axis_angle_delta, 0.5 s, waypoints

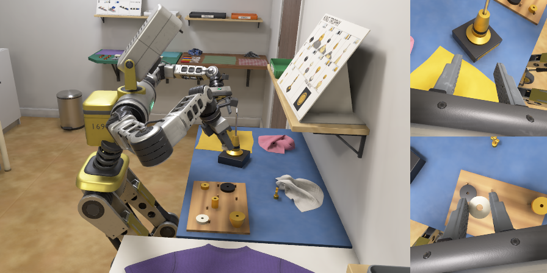R 383 -183 224, 45 21 -87, 43 -90 0, 30. L 400 274 174, 23 -73 -64, -96 -29 0, 47. Base. Camera 284 -1310 751, 2 91 -41, 100 -1 2

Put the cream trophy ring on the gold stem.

right position: 2.1 11.2 6.0; rotation: 0.06 -0.07 1.00 5.5; gripper: 2.3
left position: 0.0 0.0 0.0; rotation: -0.97 -0.21 -0.08 0.1
base: 0.0 0.0 0.0
